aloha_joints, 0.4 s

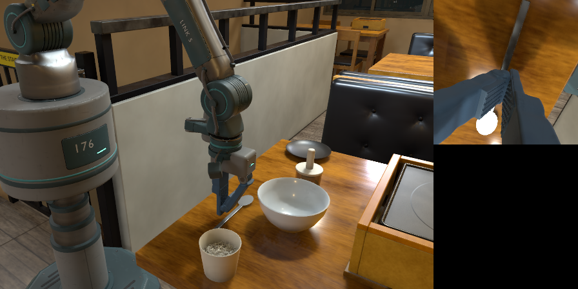R joints -1 53 96 0 31 -89, 606 9 31, -1 0 -100, -100 -1 1, 0. Torso joints 195. Camera 948 -516 467, -52 75 -41, 82 57 0
[-0.017, 0.927, 1.675, -0.007, 0.544, -1.555, 0.00, 0.195]

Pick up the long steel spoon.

[-0.019, 0.950, 1.647, -0.007, 0.550, -1.553, 0.00, 0.195]
